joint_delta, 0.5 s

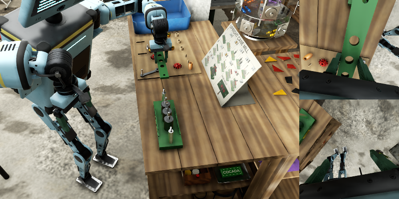R joints -1 136 33 110 132 -80 38, 408 -302 390, 0 0 -100, 0 -100 0, 110. L joints 96 71 -78 121 -94 92 -7, 400 343 181, 1 0 -100, -83 -55 -1, 44. Torso joints 465. Base. Camera 901 -670 1012, -35 61 -71, 88 47 -4

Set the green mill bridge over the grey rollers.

R502498499501500500500500 L562279502388520564604490 B500500500
